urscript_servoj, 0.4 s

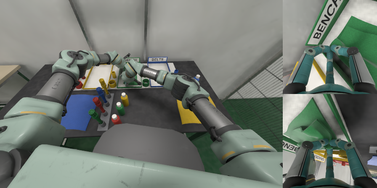R joints 74 -9 -85 60 -141 69 102, 607 205 860, 38 38 -85, -67 75 3, 8, tips 0 -12 146, 6 4 143, -14 7 145. L joints 88 23 -124 48 -112 30 -67, 806 274 866, 71 1 -71, -22 -94 -24, 1, tips 0 11 144, 6 -3 142, -7 -4 143. Torso joints 353. Base. Head 8 52. Camera 102 13 1380, 60 9 -79, 14 -99 0
servoj([1.2887, -0.1506, -1.4838, 1.0499, -2.4638, 1.2098, 1.7851]) # right
rq_move(241) # right
set_thumb([0.000, -0.012, 0.146]) # right
set_index([0.006, 0.004, 0.143]) # right
set_middle([-0.014, 0.007, 0.145]) # right
servoj([1.5376, 0.3931, -2.1576, 0.8407, -1.9593, 0.5192, -1.1688]) # left
rq_move(252) # left
set_thumb([0.000, 0.011, 0.144]) # left
set_index([0.006, -0.003, 0.142]) # left
set_middle([-0.007, -0.004, 0.143]) # left
set_torso([0.353])
set_base([0.000, 0.000, 0.0000])
set_head([0.1408, 0.9078])

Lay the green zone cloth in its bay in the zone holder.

servoj([1.2777, -0.1621, -1.4854, 1.0302, -2.4679, 1.1970, 1.7843]) # right
rq_move(255) # right
set_thumb([0.000, -0.005, 0.142]) # right
set_index([0.000, 0.000, 0.140]) # right
set_middle([-0.006, 0.003, 0.140]) # right
servoj([1.5106, 0.3914, -2.1502, 0.8127, -1.9507, 0.4973, -1.1801]) # left
rq_move(247) # left
set_thumb([0.000, -0.003, 0.135]) # left
set_index([-0.012, 0.006, 0.130]) # left
set_middle([0.011, 0.006, 0.130]) # left
set_base([0.000, 0.000, -0.0001])
